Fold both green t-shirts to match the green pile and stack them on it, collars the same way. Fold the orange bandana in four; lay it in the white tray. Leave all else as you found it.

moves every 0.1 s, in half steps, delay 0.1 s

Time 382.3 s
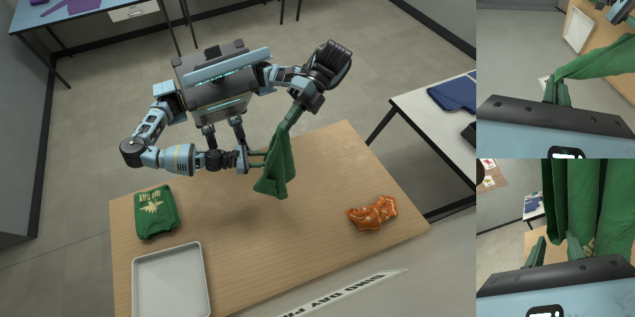C561 R519700358598521505505500400040e390673360 L524623339441550437555582513003e564655423

R510500498500524500500
R507502499499518502500
R504502500499512502497
R503500499500508500500
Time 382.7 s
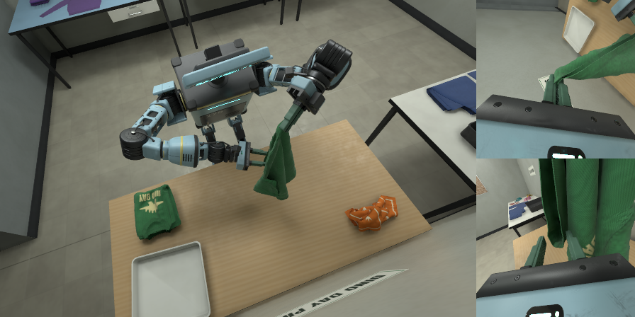C561 R521700358597521489489500401037e394665362 L524623339441550437555582513003e564655423

hold
hold
hold
hold
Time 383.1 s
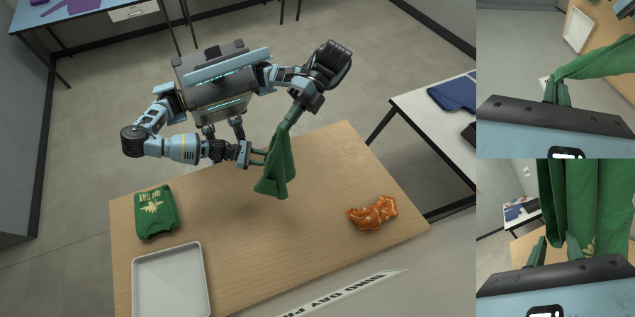C561 R521700358597521487487500401037e395664363 L524623339441550437555582513003e564655423

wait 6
R504500500
R509498499500500500483
R509498499
hold
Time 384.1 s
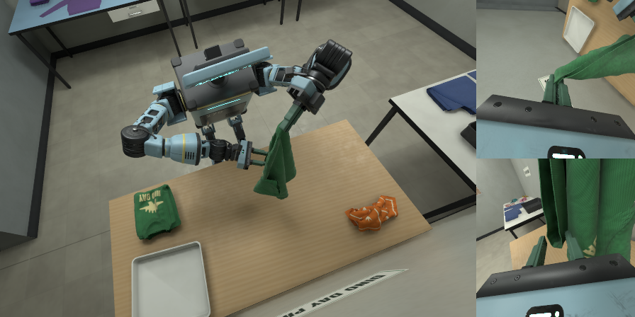C561 R522700358597521488487500401030e396664363 L524623339441550437555582513003e564655423

R503500499
R501500498500500500490
R500500500500500500490
R500500500500500500495
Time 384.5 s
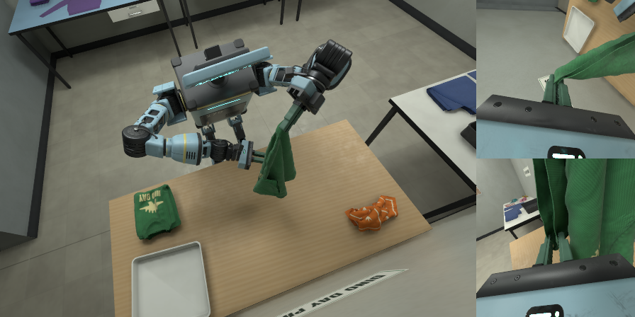C561 R523700358597521488487500401010e397664363 L524623339441550437555582513003e564655423

R500500500500500500495
hold
hold
hold
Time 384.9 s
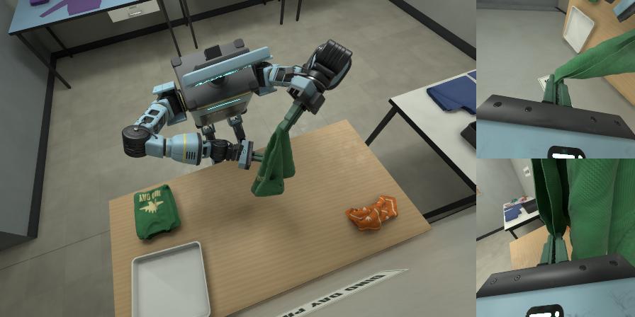C561 R523700358597521488487500401003e397664363 L524623339441550437555582513003e564655423

hold
hold
hold
hold
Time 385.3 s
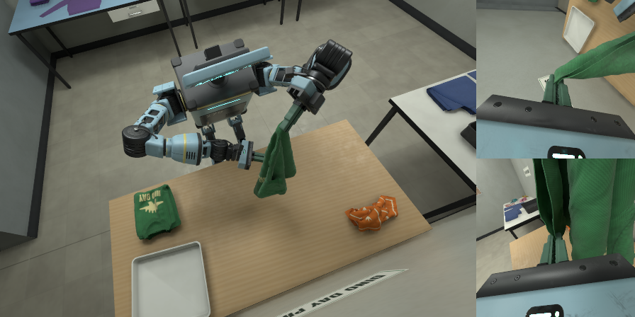C561 R523700358597521488487500401003e397664363 L524623339441550437555582513003e564655423

hold
hold
hold
hold
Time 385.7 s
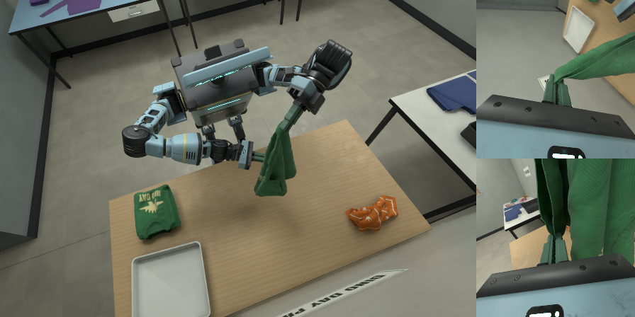C561 R523700358597521488487500401003e397664363 L524623339441550437555582513003e564655423

hold
hold
hold
hold
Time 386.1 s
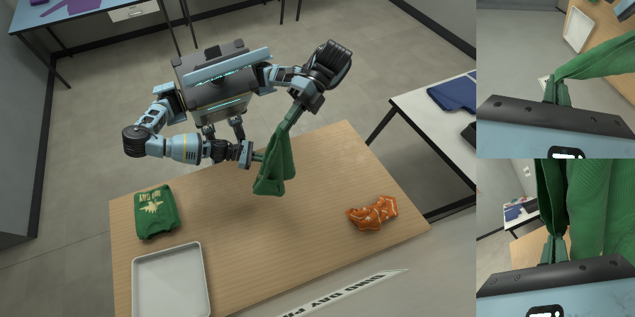C561 R523700358597521487487500401003e397664363 L524623339441550437555582513003e564655423

hold
hold
hold
hold
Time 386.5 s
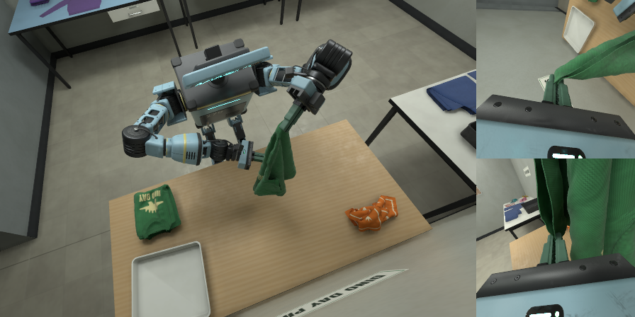C561 R523700358597521488487500401003e397664363 L524623339441550437555582513003e564655423

hold
hold
hold
hold
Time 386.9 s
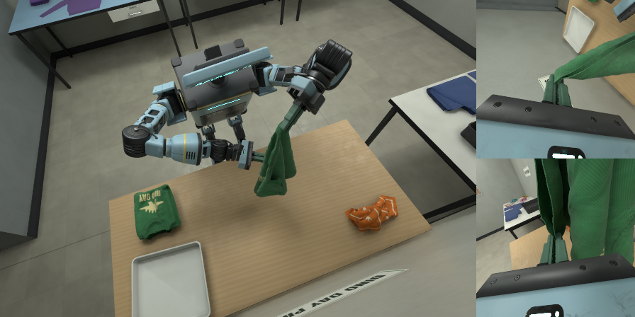C561 R523700358597521488487500401003e397664363 L524623339441550437555582513003e564655423

hold
hold
hold
hold
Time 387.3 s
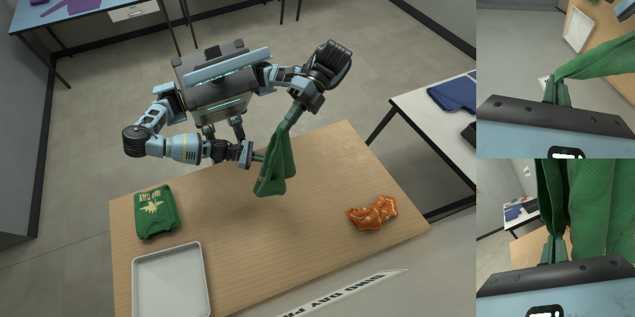C561 R523700358597521488487500401003e397664363 L524623339441550437555582513003e564655423

hold
hold
hold
hold
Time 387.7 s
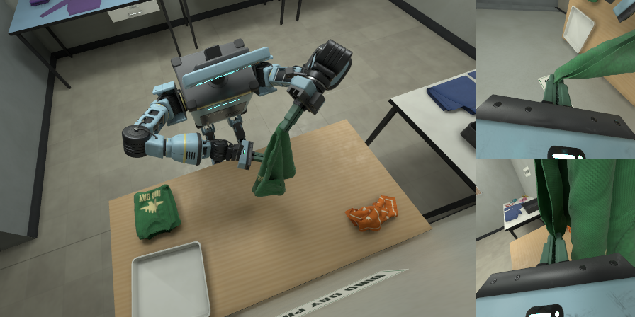C561 R523700358597521488487500401003e397664363 L524623339441550437555582513003e564655423

hold
hold
hold
hold
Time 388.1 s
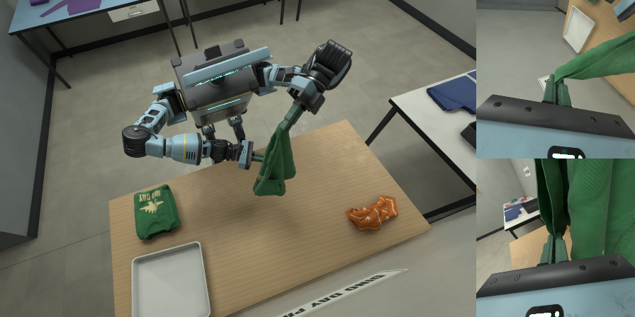C561 R523700358597521488487500401003e397664363 L524623339441550437555582513003e564655423

hold
hold
hold
hold
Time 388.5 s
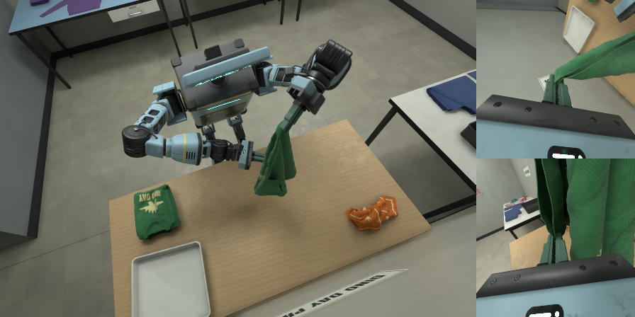C561 R523700358597521488487500401003e397664363 L524623339441550437555582513003e564655423

hold
hold
hold
hold
hold
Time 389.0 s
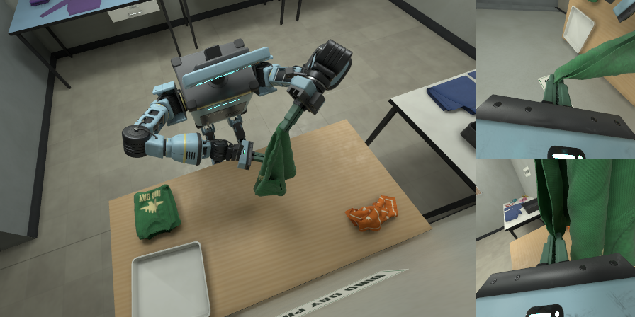C561 R523700358597521488487500401003e397664363 L524623339441550437555582513003e564655423

hold
hold
hold
hold
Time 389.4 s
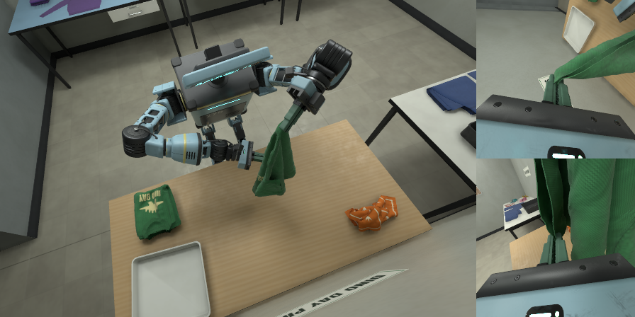C561 R523700358597521488487500401003e397664363 L524623339441550437555582513003e564655423

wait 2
R481496494498498506500 L503500503502496501500
R461490490495494511500 L506502507503490503500
R452486486495494513500 L508500508501488503500
R452488486494494515500 L510502508501486503500
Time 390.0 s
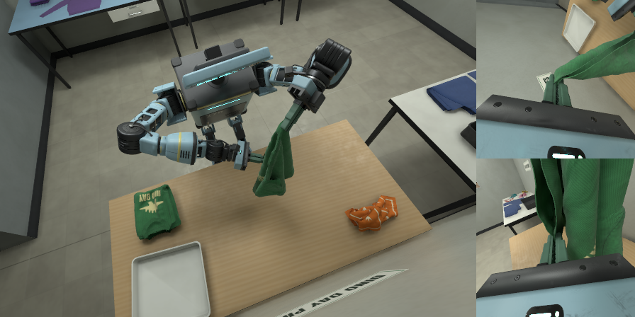C561 R516698356596527490490497401003e390659366 L525623340444550434553583518003e566656425

R452486485493494517500 L511502509503486503500
R450484484493494517500 L512504507503484503500
R449482483493494517500 L512504507502484505500
R445480482492492518500 L511506509502482505500
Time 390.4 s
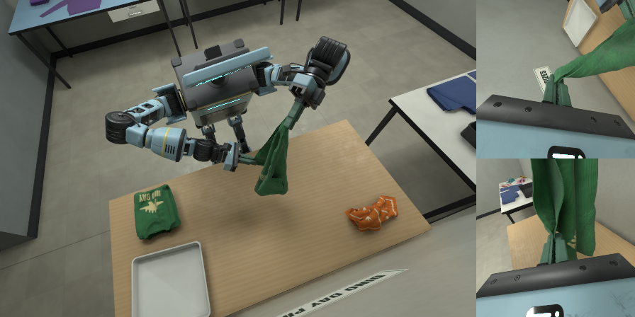C561 R503694352592539493497490401003e382651373 L528624342452549428547584526003e571657427

R447476480491490522500 L515508511505480504500
R451474482491492522500e476472531 L515508511505480504500
R457474482489498517500e471492518 L516506509502482505500
R464476483484504513500e466508508 L512506507500484504500
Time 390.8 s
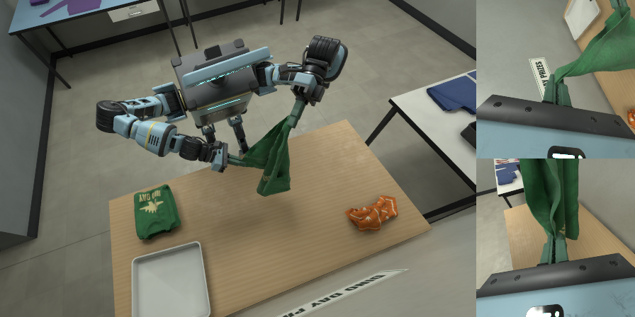C561 R493689348585551492502482402003e376646379 L531626344461550422539585534003e575658431

R466474482481506509500e467514506 L512508507503484503500
R462468476478510512500e467516506 L516512509503480503500
R457458469472512515500e466514508 L520514510502476505500
R456450465470512516500e471510507 L519516512502474505500
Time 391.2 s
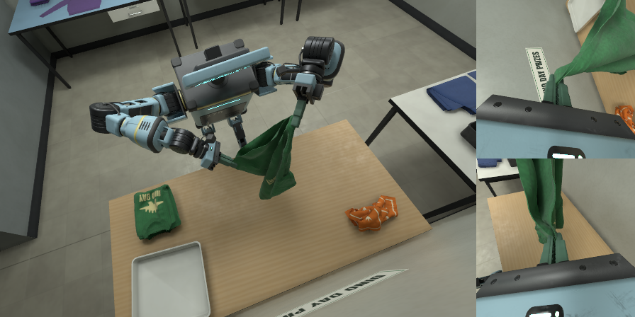C561 R484681342579556476497464407003e369649380 L535629346472550418531586542003e578659434

R457448463470512516500e480508507 L521518511504472506500
R461446464470514516500e487504505 L522520509504472506500
R466446467470514516500e493498506 L520520508502474505500
R471448471470510516500e501496503 L518516509502476505500
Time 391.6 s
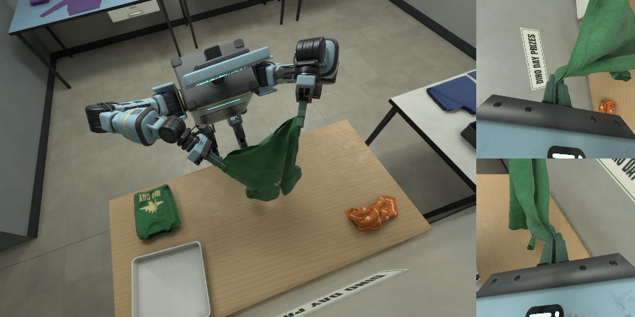C561 R476669334569557455494443418003e365650381 L539633348487551415518586548003e581659438

R476450475471508518500e505498498 L518518509502476505500
R479452476474506522500e513496495 L516516509502476505500
R483456478477502523500e518494494 L517514507502480505500
R484458480478502521500e518494494 L515514506500482504500
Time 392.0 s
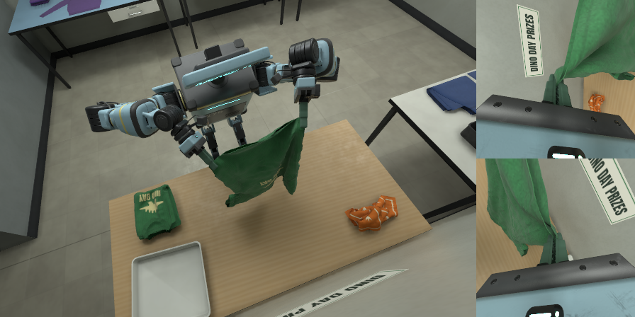C561 R471659329558557442502428431003e368649380 L543637350499552414506585552003e583659440

R485460483478502521500e518494494 L513512505501482503500
R488462486481500520500e518496492 L510512506501484503500
R488464486483500519500e519498491 L510512506501484503500
R493466486484500517500e519498491 L511510505500486504500
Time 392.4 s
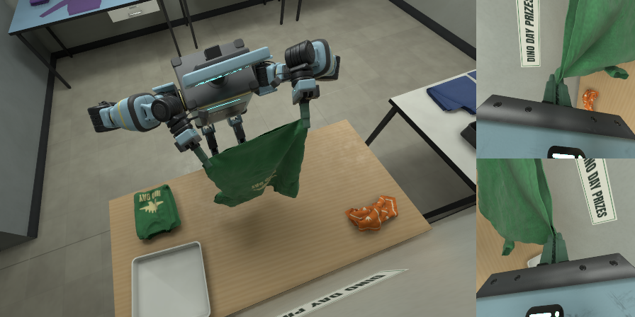C561 R468651326550557435512421440003e372649379 L545639351508552415499585552003e583659441

R495470487485502515500e519500491 L509508504500488504500
R496472490486502514500e519502491 L507510503501488503500
R495474491486500514500e517502490 L507508503501488503500
R495474491486500514500e516500492 L506506502499490502500
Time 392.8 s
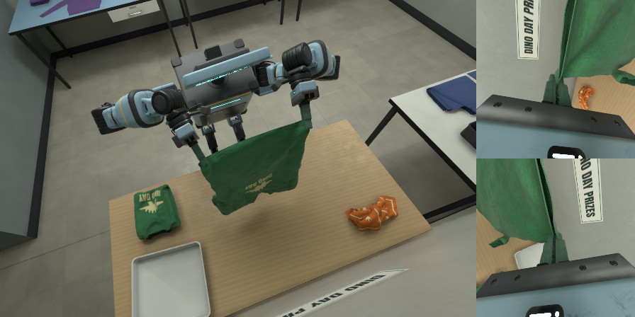C561 R467645323543555428520417449003e376649377 L547641352514553416492585552003e583659441

R499476493488500512500e517496496 L506506502499490502500
R500486496e512496498 L506506502
R500494500497502501500
hold
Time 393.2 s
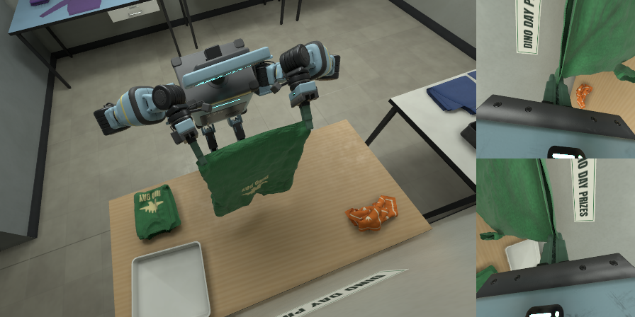C561 R467642323540553425525415453003e378648376 L548642352518553417489585551003e583659441

hold
hold
hold
hold
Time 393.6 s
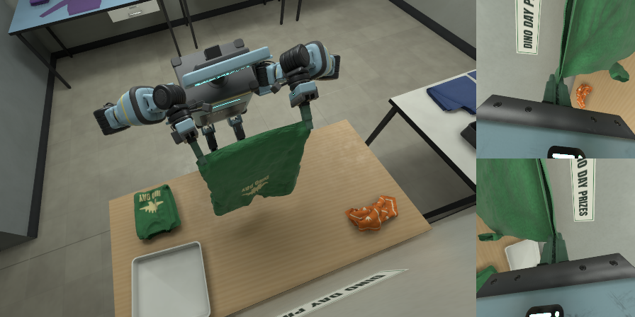C561 R467642323540553425525415453003e378648376 L548642352518553417489585552003e583659441

hold
hold
hold
hold
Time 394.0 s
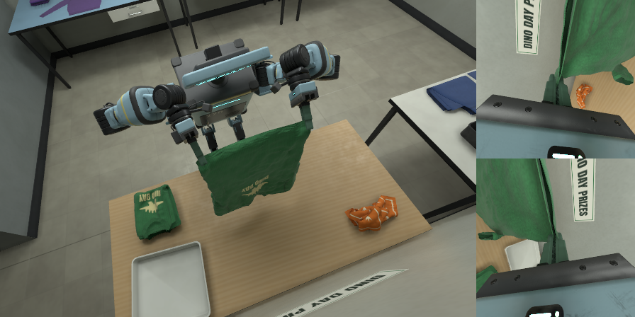C561 R467642323540553425525415453003e378648376 L548642352517553417489585552003e583659441

hold
hold
hold
hold
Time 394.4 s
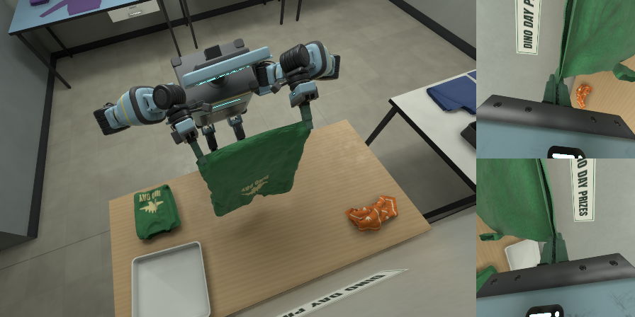C561 R467642323540553425525415453003e378648376 L548642352517553417489585552003e583659441

hold
hold
hold
hold
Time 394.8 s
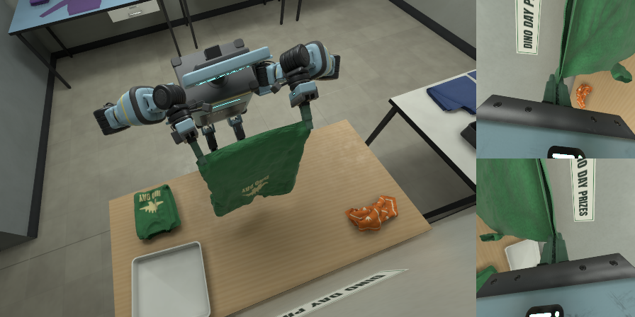C561 R467642323540553425525415453003e378648376 L548642352517553417489585552003e583659441

hold
hold
hold
hold
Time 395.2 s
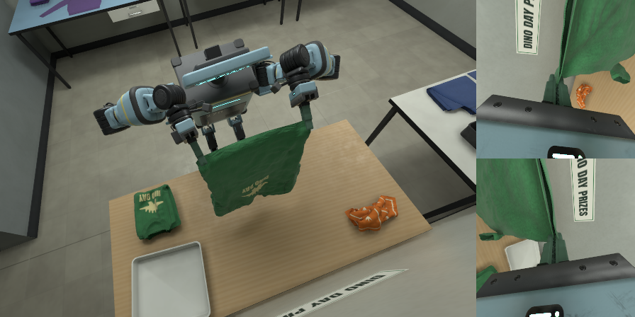C561 R467642323540553425525415453003e378648376 L548642352517553417489585552003e583659441

hold
hold
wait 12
B499500500
B493500500
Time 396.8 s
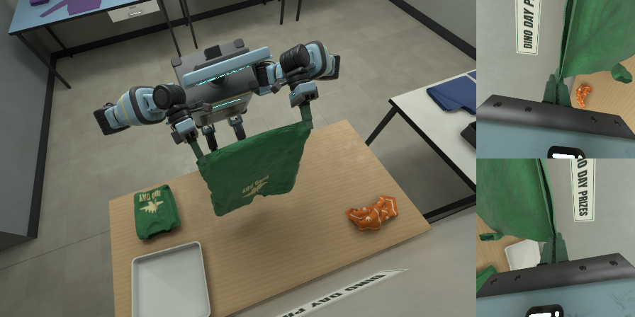C561 R467642323540553425525415453003e378648376 L548642352517553417489585552003e583659441

B483501499
B471501499
B460502499
B452502499
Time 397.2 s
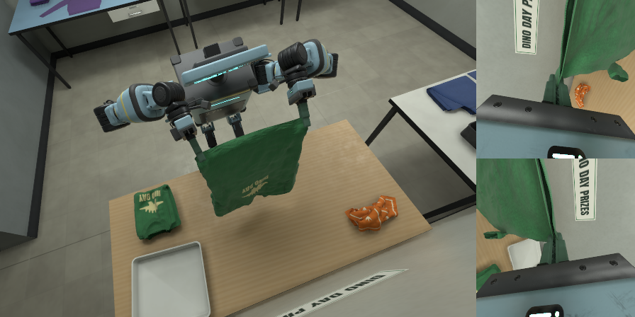C561 R463642333540553425525415453003e374648387 L544642362517553417489585552003e580659452

B445502498
B440502498
B436503498
B434503498
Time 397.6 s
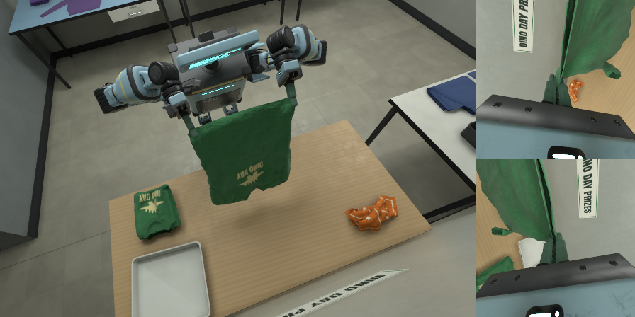C561 R454642358539553425524415453003e366648412 L535642387517553417489585552003e572659476

B434502498
B437502498
B441502498
B446502498
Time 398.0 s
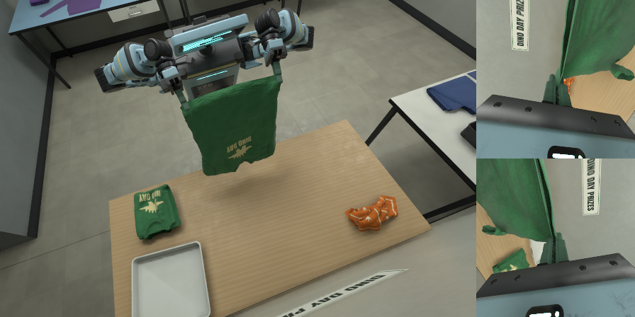C561 R446641382539553425524415453003e357648440 L527642411516553416490585552003e563659502

B453502499
B462502499
B472501499
B483501499
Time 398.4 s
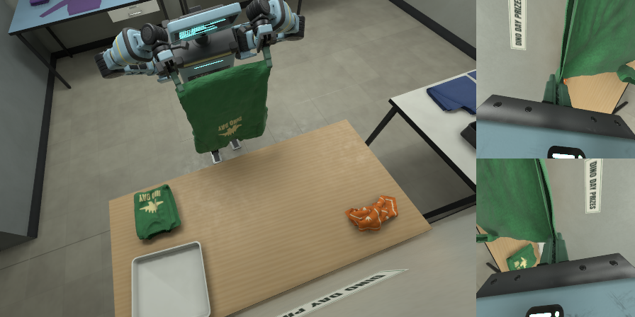C561 R440641401539553424524415453003e351648457 L520641430516552416490585551003e558659518

B493500500
hold
hold
hold
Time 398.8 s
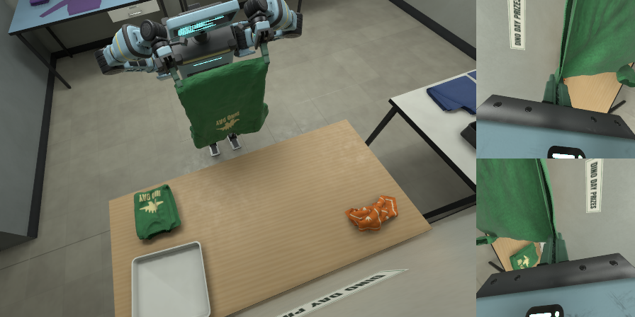C561 R439642403539553425524415453003e351648458 L520642431516553417490585552003e557659520

R499498502
hold
hold
hold
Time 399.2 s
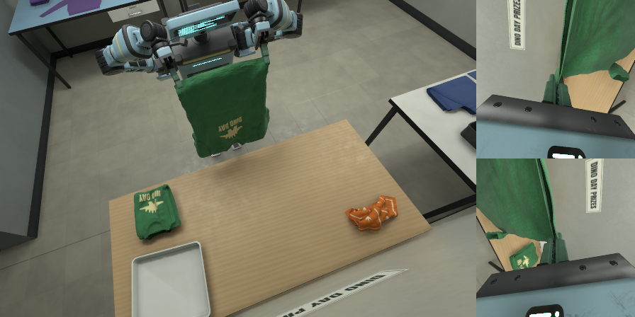C561 R439642403539553424524415453003e351648458 L520642431516553417490585552003e557659520

hold
hold
hold
hold
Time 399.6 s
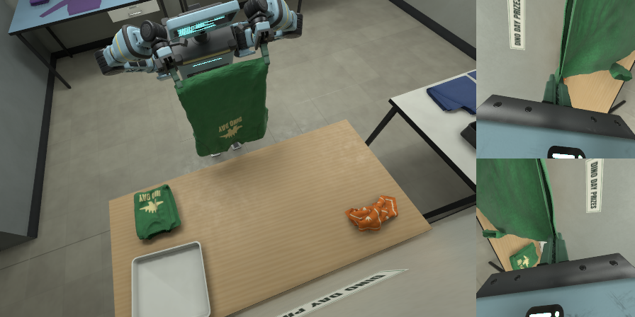C561 R439642403539553424524415453003e351648458 L520642431516553417490585552003e557659520

hold
hold
hold
hold
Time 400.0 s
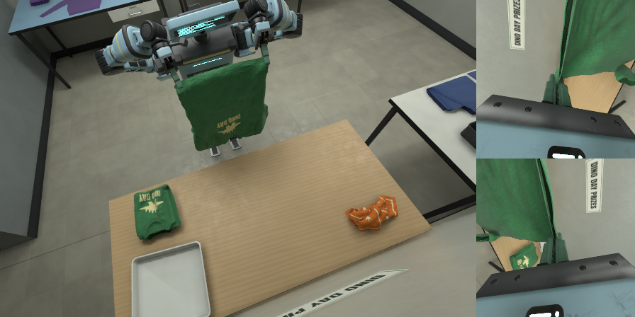C561 R439642403539553425524415453003e351648458 L520642431516553417490585552003e557659520

hold
hold
hold
hold
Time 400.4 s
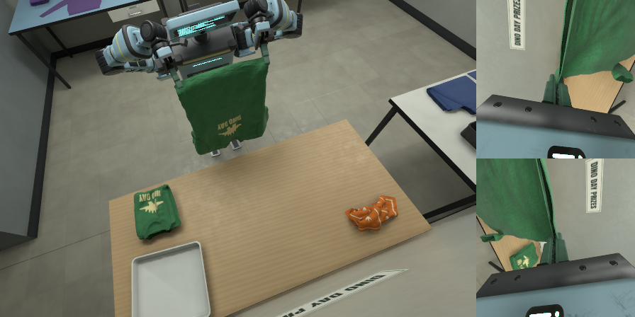C561 R439642403539553425524415453003e351648458 L520642431516553417490585552003e557659520

hold
hold
hold
hold
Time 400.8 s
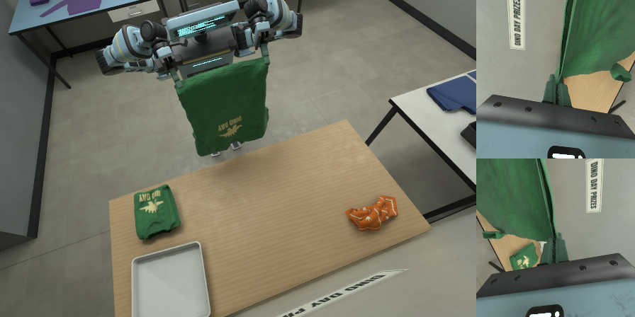C561 R439642403539553424524415453003e351648458 L520642431516553417490585552003e557659520

hold
hold
hold
hold
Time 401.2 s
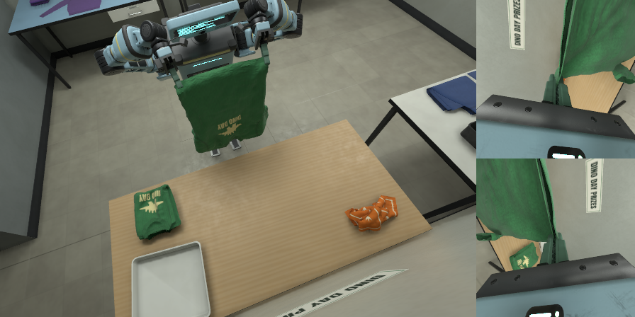C561 R439642403539553425524415453003e351648458 L520642431516553417490585552003e557659520

hold
hold
hold
hold
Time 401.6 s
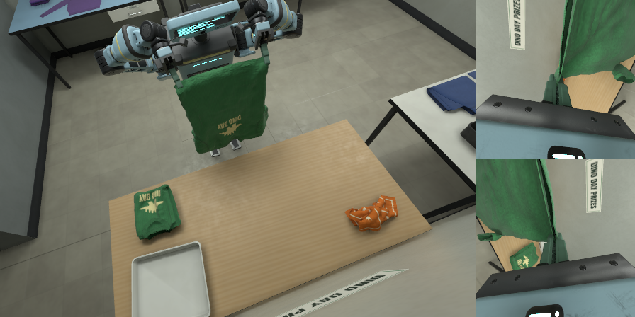C561 R439642403539553424524415453003e351648458 L520642431516553417490585552003e557659520

hold
hold
hold
hold
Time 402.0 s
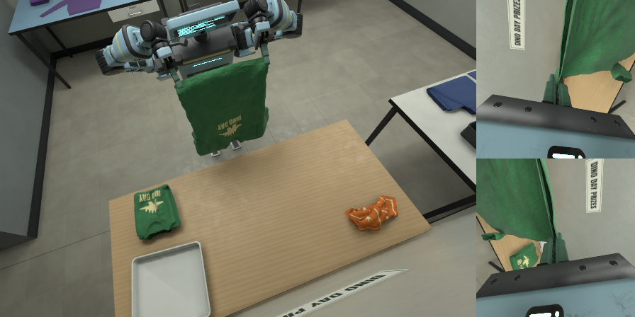C561 R439642403539553424524415453003e351648458 L520642431516553417490585552003e557659520

hold
hold
hold
hold
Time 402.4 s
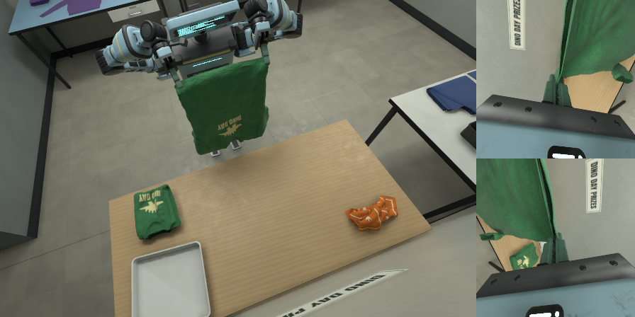C561 R439642403539553424524415453003e351648458 L520642431516553417490585552003e557659520

hold
hold
hold
hold
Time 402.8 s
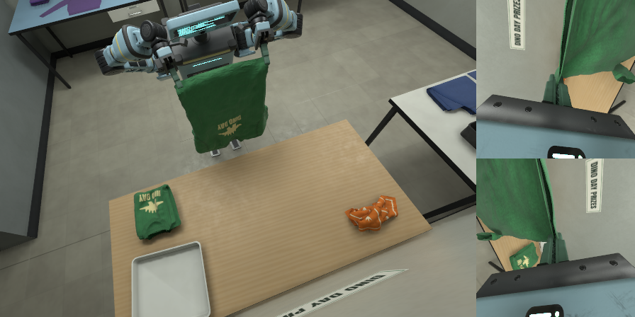C561 R439642403539553424524415453003e351648458 L520642431516553417490585552003e557659520

R498518506502500501500e498514490 L498516504502500501500
R496536509504500502500e494528482 L498534510504500502500
R495546511506500502500e493532480 L497546512506500500500
R495548513505500504500e494536478 L496550514508500501500
